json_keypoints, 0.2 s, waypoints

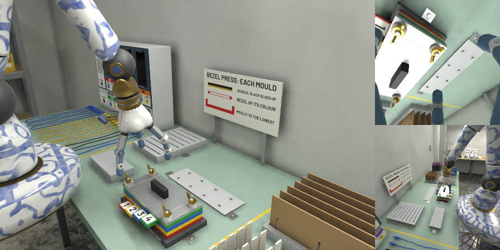R 377 -84 126, 19 3 -98, 96 21 19, 124, tips 0 -82 147, 56 32 147, -55 32 147. Base. Camera 96 -732 473, 51 78 -35, 83 -55 -2
{"arm": {"points": [354.4, -87.2, 243.3, 308.0, -98.8, 111.7, 446.4, -69.1, 139.4], "thumb": [0.0, -81.7, 146.6], "index": [56.0, 32.2, 146.9], "middle": [-55.4, 32.1, 146.8]}, "base": [0.0, 0.0, 0.000]}

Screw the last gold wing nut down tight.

{"arm": {"points": [350.2, -90.2, 243.4, 310.8, -110.9, 114.2, 428.6, -58.8, 135.9], "thumb": [0.0, -81.4, 146.7], "index": [46.1, 26.8, 146.9], "middle": [-45.5, 26.1, 146.8]}, "base": [0.0, -0.1, 0.000]}
